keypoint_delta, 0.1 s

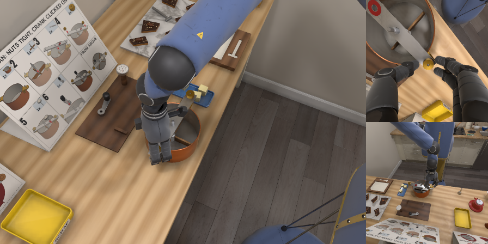R -26 785 418, 0 100 0, 30 0 -95, 36, tips 0 -30 177, 15 28 178, -15 28 178. Camera 901, 6 84 54, 100 -7 0

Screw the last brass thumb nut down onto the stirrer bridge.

R499500499482501484516500514t500501500i500500500m500500500
